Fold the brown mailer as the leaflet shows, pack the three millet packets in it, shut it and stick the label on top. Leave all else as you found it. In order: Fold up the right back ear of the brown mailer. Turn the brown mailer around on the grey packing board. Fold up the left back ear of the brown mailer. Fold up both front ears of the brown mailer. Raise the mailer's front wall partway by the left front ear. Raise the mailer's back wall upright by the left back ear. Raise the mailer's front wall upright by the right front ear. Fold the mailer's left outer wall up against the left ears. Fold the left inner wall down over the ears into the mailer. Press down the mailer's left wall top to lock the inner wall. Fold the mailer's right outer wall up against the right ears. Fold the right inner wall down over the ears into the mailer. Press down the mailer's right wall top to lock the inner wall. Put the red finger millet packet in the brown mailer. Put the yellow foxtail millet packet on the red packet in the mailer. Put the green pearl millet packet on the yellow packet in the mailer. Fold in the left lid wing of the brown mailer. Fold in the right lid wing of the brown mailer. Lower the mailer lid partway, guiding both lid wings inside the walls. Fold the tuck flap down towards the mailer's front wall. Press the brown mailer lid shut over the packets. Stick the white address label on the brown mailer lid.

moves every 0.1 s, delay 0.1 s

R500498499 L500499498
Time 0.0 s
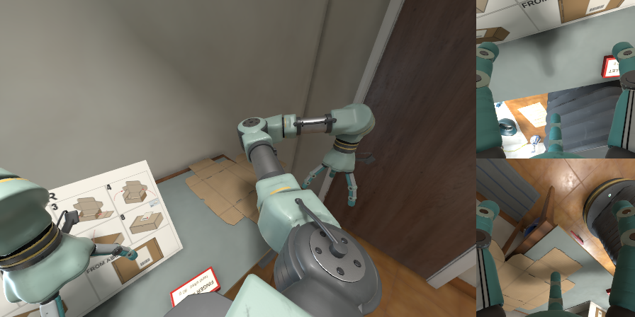C532 R580594359500600500443500418142t500418647i571541647m429541647e512548367 L427594284500600500556500583142t500582647i571459647m429459647e387531227 E444531

E509504
E532513
R500499498 E565526
E598539
E623549
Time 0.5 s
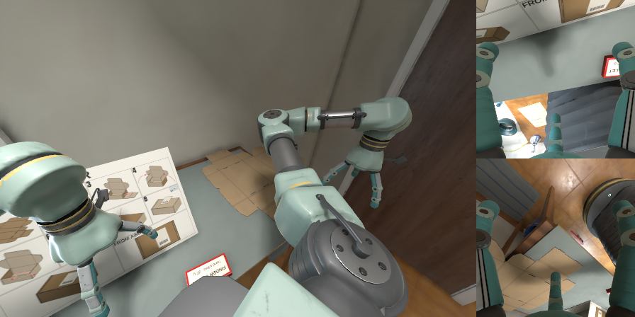C535 R599592345500600500431500428142t500418647i571541647m429541647e534547363 L437593295500600500569500572142t500582647i571459647m429459647e387530245 E453535

E636554
E634554
E618547
E588535
E553521
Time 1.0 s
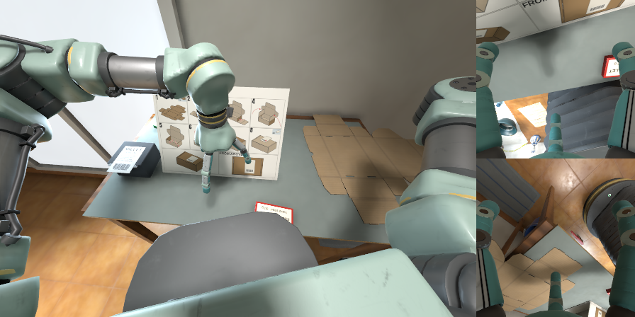C551 R648588260500600500401500487142t500418647i571541647m429541647e609542315 L491588323500600500599500513142t500582647i571459647m429459647e421525315 E492551

hold
hold
hold
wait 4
R499498499
R498496499499500500500
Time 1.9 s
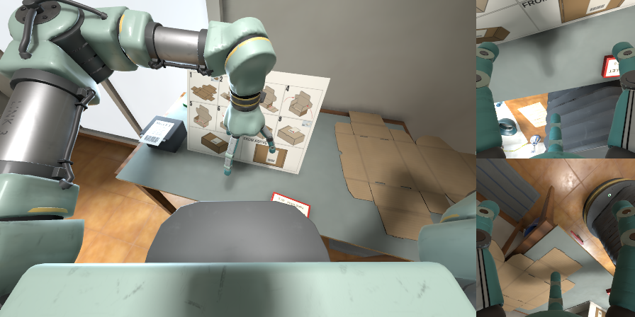C554 R650587241500600500400500500142t500418647i571541647m429541647e619542301 L503587324500600500600500500142t500582647i571459647m429459647e433525325 E500554

R497494499497500500500
R496492499496501500500e496509505
R494491499494501500500e495513506
R492489499492501501500e492516510
R490486499490502501500e491517510
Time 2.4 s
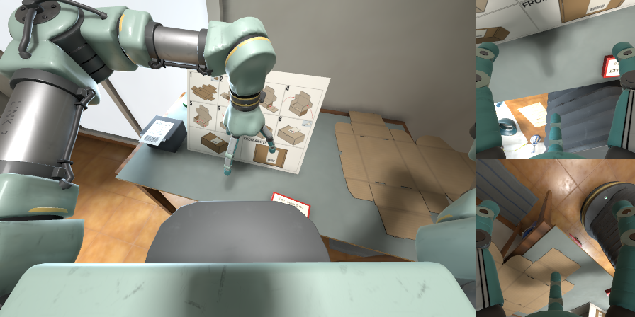C554 R649584240500600494400500501142t500418647i571541647m429541647e618543302 L503587324500600500600500500142t500582647i571459647m429459647e433525325 E500554

R489483499488503501500e489519512
R486481499486505501500e489523511
R483477499484507501500e488525511
R479473497481511500500e488529510 L500499499
R476468496479514499500e489529508
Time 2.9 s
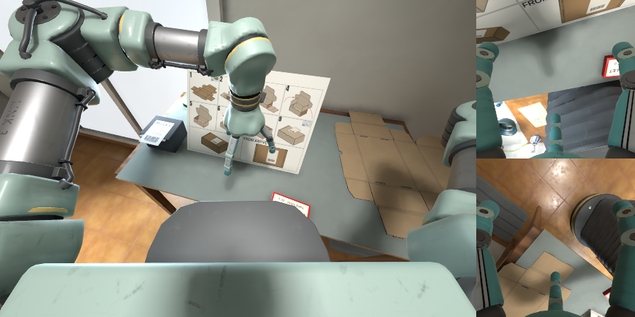C554 R644577240497597474400499508142t500418647i571541647m429541647e614551306 L503587324500600500600500500142t500582647i571459647m429459647e433524325 E500554

R472465496477518498500e491530505
R469462496476522496500e493528502
R465459498475525494500e494526501
R461457500474528491500e496525498
R456456505473530488500e497525497
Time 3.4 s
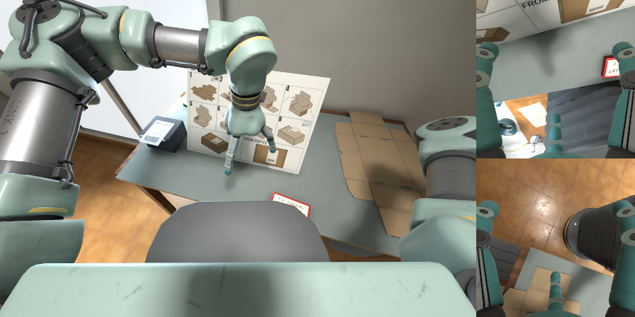C554 R631561238490582444407512536142t500418647i571541647m429541647e611563308 L503587324500600500600500500142t500582647i571459647m429459647e433524325 E500554

R452456510472533485500e498525495
R448458516471534482500e498524495
R445462522470536479500e498524494
R441467529469536475500e498525493
R438474536469536471500e500523491
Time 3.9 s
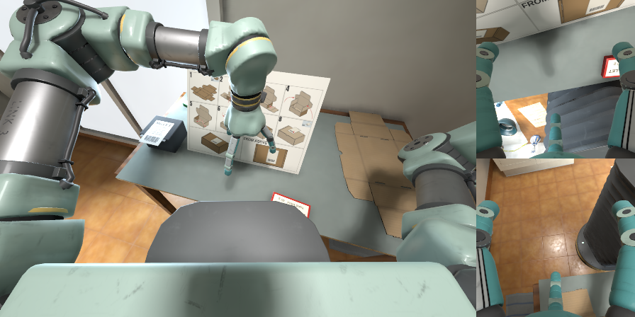C554 R610543244474558423441554560142t500418647i571541647m429541647e611574305 L503587324500600500600500500142t500582647i571459647m429459647e433525325 E500554

R436482542468536467500
R434492546468536463500
R433501549468536458500
R433508549470536453500
R437513546473534449500
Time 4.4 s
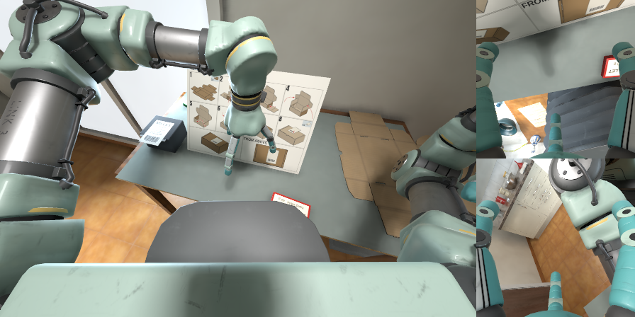C554 R582538263457538418512592537142t500418647i571541647m429541647e611583301 L503587324500600500600500500142t500582647i571459647m429459647e433524325 E500554

R443514540477532448500e505488501
R451512534481531448500e506478505
R457509529484532448500
R463505525487533449500
R469503523490534451500e510453506
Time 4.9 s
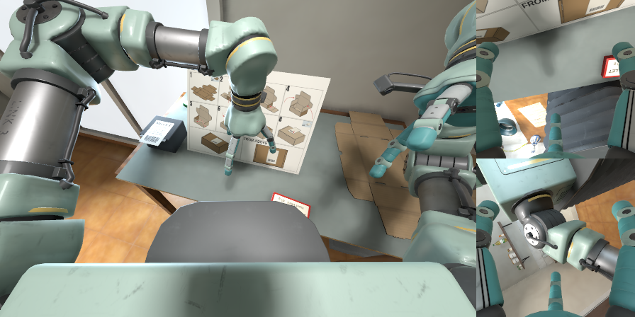C554 R560544280453548426581558487142t500418647i571541647m429541647e613578302 L503587324500600500600500500142t500582647i571459647m429459647e433524325 E500554

R475502522492535453500e511449503
R480503522493538454500e512448499
R484505522494540457500e511451496
R489506522495542459500e511453493 Le500500500
R494507523496543462500e511454489
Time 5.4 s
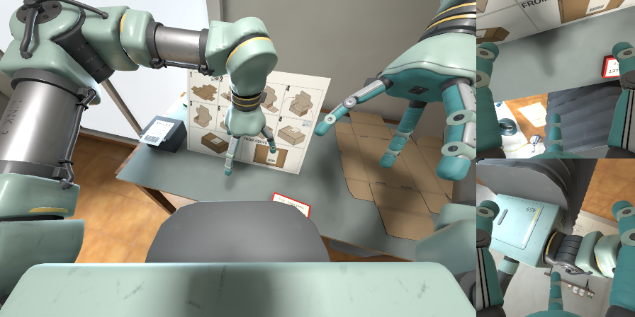C554 R551547291460571443578493437142t500418647i571541647m429541647e617557303 L503587324500600500600500500142t500582647i571459647m429459647e433524325 E500554

R500507524497544464500e511458487
R505508524498545467500e510461485
R509508524499545470500e510464483
R513507523500545472500e510466481
R517506522501545475500e508469481
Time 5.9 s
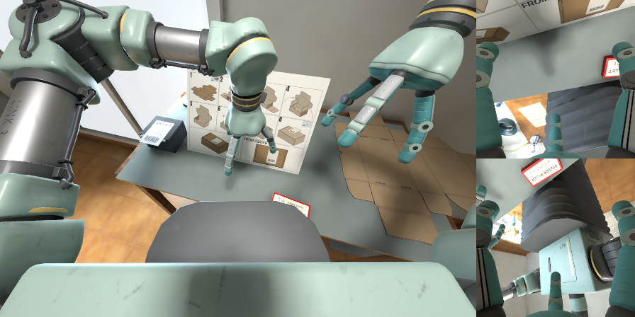C554 R552552302470588463512464407142t500418647i571541647m429541647e621539298 L503587324500600500600500500142t500582647i571459647m429459647e433524325 E500554

R520505521502544477500e509473480
R522504520502543480500e508476480
R524503518503541482500e508478480
R525502517503539484500e507481481
R526502515503537486500e507483481
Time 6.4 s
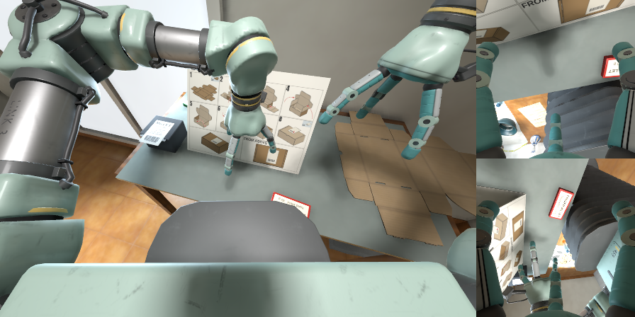C554 R562554312481596481444473422142t500418647i571541647m429541647e625527289 L503587324500600500600500500142t500582647i571459647m429459647e433524325 E500554

R526501513503535487500e506485482
R526501511504533489500e506488482
R525500509504531490500e505490484
R523500508504528492500e505492485
R522500506504526493500e504493487
